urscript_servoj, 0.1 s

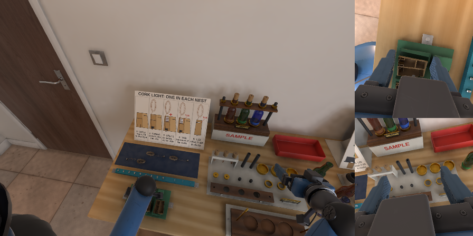R joints 31 -12 145 25 -83 -22, 452 -328 303, 82 0 -57, 0 -100 0, 94. L joints -10 -16 114 -25 -101 96, 329 264 48, 0 42 -91, 100 0 0, 66. Torso joints 742. Base. Camera 109 15 866, 67 12 -73, 18 -98 0
servoj([0.5352, -0.2025, 2.5257, 0.4342, -1.4484, -0.3833]) # right
rq_move(0) # right
servoj([-0.1814, -0.2837, 1.9864, -0.4347, -1.7693, 1.6842]) # left
rq_move(77) # left
set_torso([0.742])
set_base([0.000, 0.000, 0.0000])

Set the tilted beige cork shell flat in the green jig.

servoj([-0.1824, -0.2851, 1.9861, -0.4349, -1.7688, 1.6857]) # left
rq_move(120) # left
